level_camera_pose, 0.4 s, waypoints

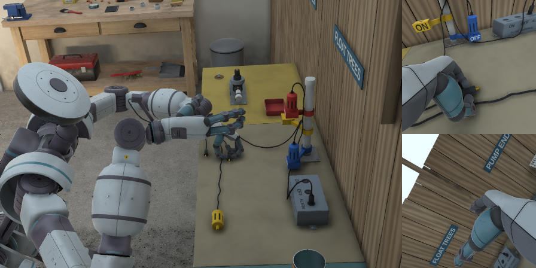R 5 629 1150, 66 -3 75, 76 6 -65, 119, tips 21 -14 152, 30 130 154, 6 130 155. L 42 1212 1739, -2 93 -37, -100 -3 -2, 7, tips 25 -37 133, 27 -75 135, 8 -55 93. Base. Camera 1211, -4 53 85, 100 7 0
R501657538566497575576506435119t500500500i500500500m500500500 L510803685498593463400497498007t500500500i500500500m500500500 B500500500

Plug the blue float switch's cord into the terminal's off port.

L511804685498593463400498498000t501485494i503515493m500501496
